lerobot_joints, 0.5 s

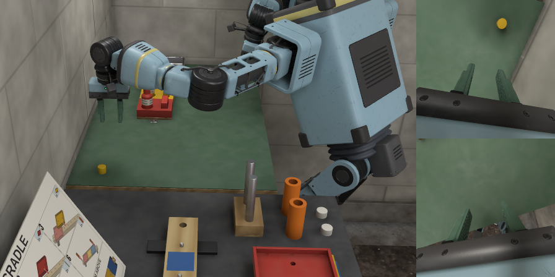R joints 121 -9 -85 111 -100 92 -95, 300 141 141, 21 15 -97, 57 -82 0, 54. L joints 123 97 -88 84 -92 99 -60, 340 687 136, 0 0 -100, 72 69 0, 41. Torso joints 407. Base. Camera -816 1535 898, 58 -64 -50, -73 -68 3
{"right_j1.pos": 120.5, "right_j2.pos": -9.1, "right_j3.pos": -84.8, "right_j4.pos": 111.0, "right_j5.pos": -99.6, "right_j6.pos": 91.6, "right_j7.pos": -94.8, "right_grip.pos": 49, "left_j1.pos": 123.1, "left_j2.pos": 97.1, "left_j3.pos": -87.7, "left_j4.pos": 83.7, "left_j5.pos": -92.0, "left_j6.pos": 98.7, "left_j7.pos": -59.7, "left_grip.pos": 37, "t1.pos": 407.0, "forward.pos": 0.0, "left.pos": 0.0, "turn_left.pos": 0.0}

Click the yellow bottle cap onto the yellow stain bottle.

{"right_j1.pos": 120.5, "right_j2.pos": -9.1, "right_j3.pos": -84.8, "right_j4.pos": 111.0, "right_j5.pos": -99.6, "right_j6.pos": 91.6, "right_j7.pos": -94.8, "right_grip.pos": 49, "left_j1.pos": 118.6, "left_j2.pos": 97.7, "left_j3.pos": -89.5, "left_j4.pos": 70.1, "left_j5.pos": -91.8, "left_j6.pos": 92.6, "left_j7.pos": -74.3, "left_grip.pos": 37, "t1.pos": 407.0, "forward.pos": 0.1, "left.pos": 0.1, "turn_left.pos": 0.0}
